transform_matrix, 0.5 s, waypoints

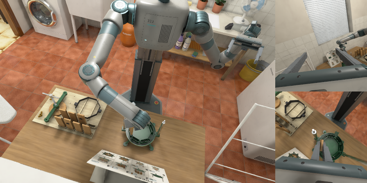R 577 -90 206, -36 -12 -93, -32 95 0, 11. L 322 433 605, 87 -49 -7, -49 -86 -16, 128. Base. Camera 1039 -125 1148, -60 4 -80, -7 99 11
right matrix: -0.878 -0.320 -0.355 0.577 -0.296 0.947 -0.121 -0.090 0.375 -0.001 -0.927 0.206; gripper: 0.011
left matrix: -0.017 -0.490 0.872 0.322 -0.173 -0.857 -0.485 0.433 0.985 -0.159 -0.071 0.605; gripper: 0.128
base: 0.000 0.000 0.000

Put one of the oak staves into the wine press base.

right matrix: -0.879 -0.320 -0.354 0.577 -0.296 0.947 -0.121 -0.091 0.374 -0.002 -0.927 0.173; gripper: 0.000
left matrix: -0.017 -0.490 0.872 0.322 -0.174 -0.857 -0.485 0.433 0.985 -0.159 -0.071 0.605
